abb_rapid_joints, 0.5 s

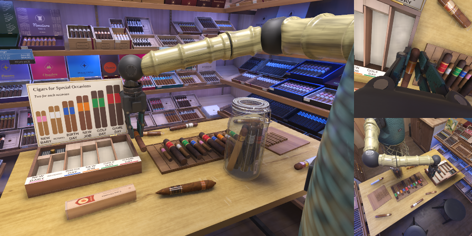R joints 92 37 76 93 87 77 -105, 811 -142 854, 6 -3 -100, -30 -95 1, 22. Torso joints 636. Base. Camera 156 228 1189, 70 -62 -36, -66 -75 1
MoveAbsJ [92.0,36.7,76.2,93.4,87.0,77.1,-105.4], vmax, fine, tool0;
g_MoveTo 21.8;
Set_torso [635.5];
Set_base [0.0,0.0,0.0];

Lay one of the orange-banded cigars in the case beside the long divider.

MoveAbsJ [92.5,25.2,76.3,85.2,82.0,75.6,-100.2], vmax, fine, tool0;
g_MoveTo 18.1;
Set_torso [633.1];
Set_base [-0.1,0.0,0.0];
